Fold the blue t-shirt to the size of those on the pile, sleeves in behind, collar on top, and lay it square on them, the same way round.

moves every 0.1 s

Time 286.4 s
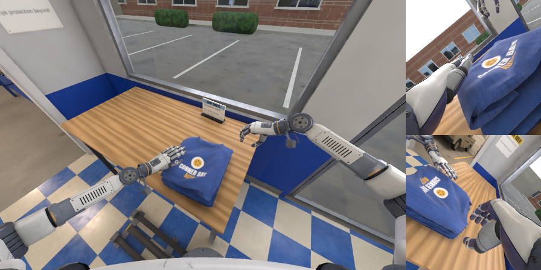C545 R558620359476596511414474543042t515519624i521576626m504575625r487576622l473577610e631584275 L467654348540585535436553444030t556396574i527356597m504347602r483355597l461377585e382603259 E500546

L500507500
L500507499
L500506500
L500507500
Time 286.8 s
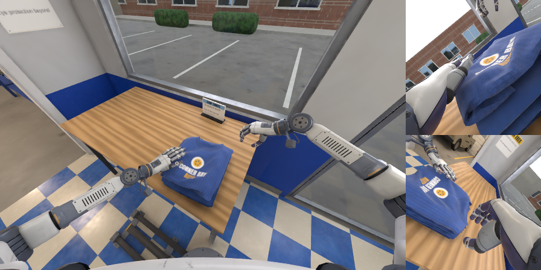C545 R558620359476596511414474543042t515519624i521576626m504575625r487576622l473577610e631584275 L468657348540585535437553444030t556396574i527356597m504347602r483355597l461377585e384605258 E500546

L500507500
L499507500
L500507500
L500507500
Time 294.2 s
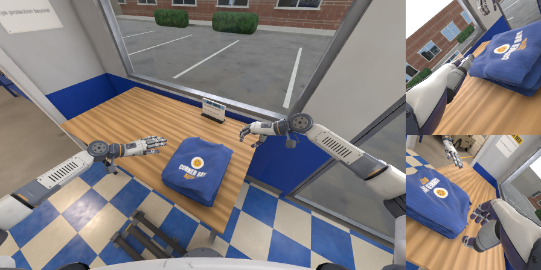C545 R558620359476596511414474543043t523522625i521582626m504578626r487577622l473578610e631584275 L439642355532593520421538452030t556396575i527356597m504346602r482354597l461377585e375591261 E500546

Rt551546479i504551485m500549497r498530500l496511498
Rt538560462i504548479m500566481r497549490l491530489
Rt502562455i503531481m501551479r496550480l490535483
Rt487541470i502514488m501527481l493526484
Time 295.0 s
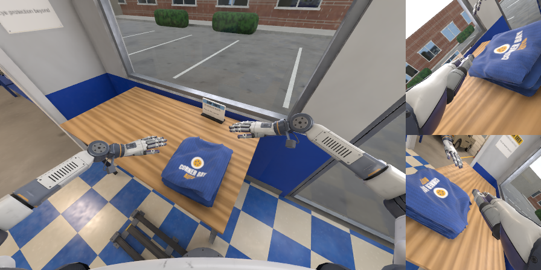C545 R558620359476596511414474543030t557604574i527644597m504653602r482644598l460621587e631584275 L439642355532593520421538451030t556396575i527356597m504346602r482354597l461377585e375591261 E500546

R495502499501503501500l500502498 L507500503
R492504498501506501500t499500500r500501500 L511500506501499499500
R490506497502508501500t500500499 L514501507
R487508496502510501500 L517501509501499499500e506504510
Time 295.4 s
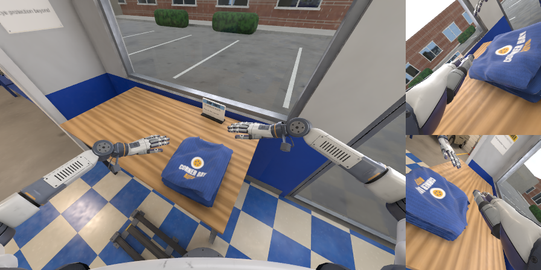C545 R555622359476596515418472549030t555604574i527644596m504653602r482645597l460623585e631584273 L443642357533592521422539451030t556396575i527356597m504346602r482354597l461377585e377593263 E500546

R484509495503511502500 L520501511501499499500
R482511495503513503500 L523501513501498499500
R480513494503515503500 L526502514501498498500
R479514494503517503500 L527502515501497498500
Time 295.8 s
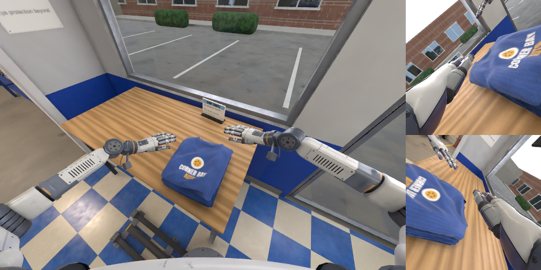C545 R549626357477595522428468562030t555604574i527644596m504653602r482645597l460623585e632586271 L452643362534591523424541450030t556396575i527356597m504346602r482354597l461377585e380596268 E500546

R477514493504517503500 L527502514502497498500
R478515494504517504500 L527503514502497498500
R479517494504518503500 L525504513502498498500
R481517495504518503500 L524504513501498498500
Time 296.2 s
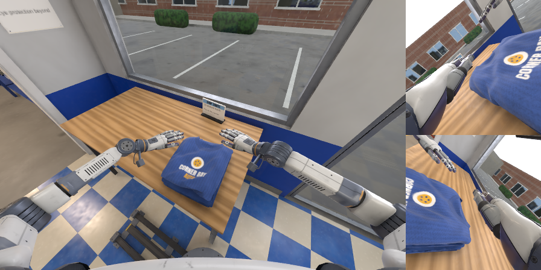C545 R541632355479593531445462575030t555604574i527644596m504653602r482645597l460623585e627597268 L462644367535590526426544448030t556396575i527356597m504346602r482354597l461377585e386600274 E500546

R482517495505518503500 L523505512501498498500
R484518496505518503500 L522504512502498498500
R484519495504518503500 L521505511502497498500e512506511
R485519496504517502500 L519505510502497498500
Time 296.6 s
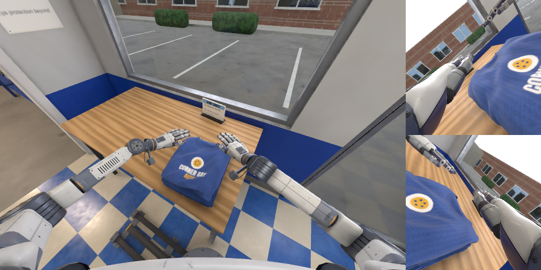C545 R534638354483590541466456583030t555604574i527644596m504653602r482645597l460623585e614615260 L470646372537589528429546447030t556396575i527356597m504346602r482354597l461377585e391603278 E500546

R485519495504515501500 L519507509501497498500
R486521495504513500500e462531478 L518509510502497498500
R486523495504511500500 L518511510502497498500
R487524496504511500500 L517514509502497498500
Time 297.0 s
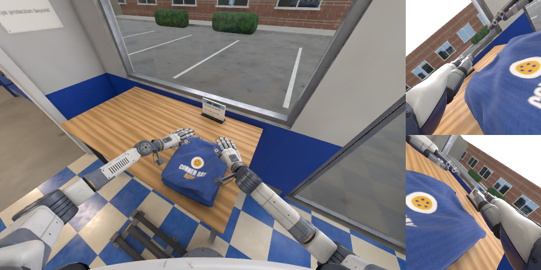C545 R529646352489587547480451585030t555604574i527644596m504653602r482645597l460623585e600627251 L477649376538587531433549445030t556396575i527356597m504346602r482354597l461377585e396606281 E500546

R487524496504511501500 L515514508502497498500
R490523497504511501500 L512515506502497498500
R493522497503510500500 L508515504502497498500
R497520498502507500500 L504516502
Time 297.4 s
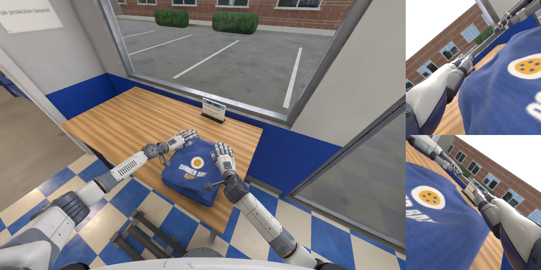C545 R526654351495585552492448585030t555604574i527644596m504653602r482645597l460623585e585634242 L482655378539585535436552444030t556396575i527356597m504346602r482354597l461377585e402611282 E500546

R498519499 L501515500501499499500
R500518500 L500515500
R500518501 L500516499
R500516500 L500515500
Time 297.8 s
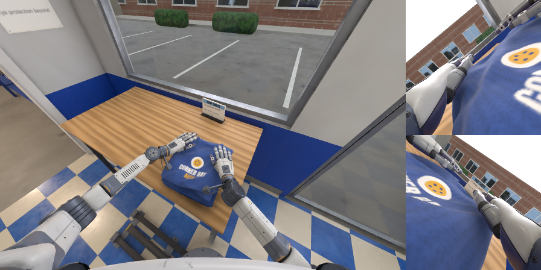C545 R526661351496585553494447585030t555604574i527644596m504653602r482645597l460623585e581635239 L482660378540585535437553444030t556396575i527356597m504346602r482354597l461377585e406615280 E500546

R500515500e498500498 L500515500
R500514500e499500499 L500513501
R500512500 L500512500
R500510500 L500511500
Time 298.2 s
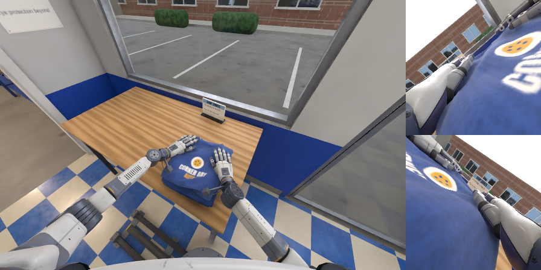C545 R526666351496585553494447585030t555604574i527644596m504653602r482645597l460623585e580636238 L482665378540585535437553444030t556396575i527356597m504346602r482354597l461377585e410618279 E500546

R500507500 L499509500
R500506500 L500507500
R500505500 L500506500
hold
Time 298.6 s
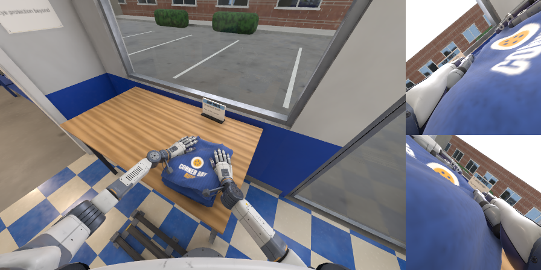C545 R526668351496585553494447585030t555604574i527644596m504653602r482645597l460623585e579636238 L481668378540585535437553444030t556396575i527356597m504346602r482354597l461377585e412619278 E500546

R500501500
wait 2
Lt500500499
hold
R500501500 L500501500t500500499
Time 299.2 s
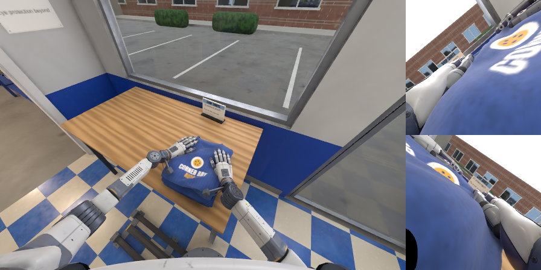C545 R526668351496585553494447585030t555604574i527644596m504653602r482645597l460623585e579636238 L482668378540585535437553444030t556396574i527356597m504346602r482354597l461377585e412619278 E500546

R500502500 L500502500
R500503500t499500500 L500503500
R500503501t498501501 L500503500t500500501
R500503501t497501501 L500503501
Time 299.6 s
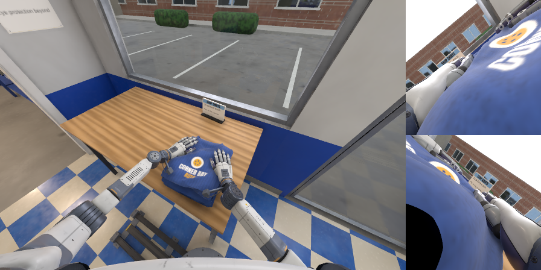C545 R526669351496585553494447585030t555604574i527644596m504653602r482645597l460623585e579636238 L482668378540585535437553444030t556396574i527356597m504346602r482354597l461377585e413620278 E500546

R500503501t497501500 L500503501t499500501
R500503500 L500503501
R500503500t499500500 L500503500
R500503500 L500503500
